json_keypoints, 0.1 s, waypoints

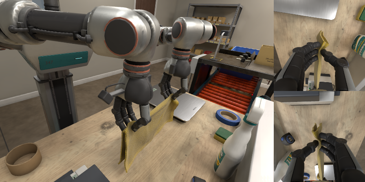R 718 -93 185, 0 0 -100, -100 -5 0, 4, tips 0 -11 146, 23 8 147, 0 11 147, -23 7 147. L 706 146 186, 0 0 -100, 100 5 0, 5, tips 0 12 145, 23 -7 147, 0 -11 148, -23 -9 146. Camera 912 -320 445, -56 68 -46, 74 67 8
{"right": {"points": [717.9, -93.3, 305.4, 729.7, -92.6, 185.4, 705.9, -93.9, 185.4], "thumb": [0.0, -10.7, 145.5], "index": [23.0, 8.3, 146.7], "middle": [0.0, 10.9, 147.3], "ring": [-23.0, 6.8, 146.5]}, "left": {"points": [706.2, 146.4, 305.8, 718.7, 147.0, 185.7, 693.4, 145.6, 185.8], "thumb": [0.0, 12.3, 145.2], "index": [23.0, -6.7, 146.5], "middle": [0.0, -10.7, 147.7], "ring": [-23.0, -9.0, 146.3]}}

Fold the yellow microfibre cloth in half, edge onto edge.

{"right": {"points": [717.3, -93.7, 305.8, 727.3, -92.5, 185.8, 707.3, -93.6, 185.8], "thumb": [0.0, -8.3, 144.4], "index": [23.0, 7.9, 146.0], "middle": [0.0, 7.1, 146.5], "ring": [-23.0, 5.8, 145.8]}, "left": {"points": [704.7, 146.1, 304.8, 715.3, 146.8, 184.9, 695.3, 146.0, 184.8], "thumb": [0.0, 11.3, 144.2], "index": [23.0, -7.7, 146.5], "middle": [0.0, -6.4, 145.6], "ring": [-23.0, -8.6, 146.1]}}
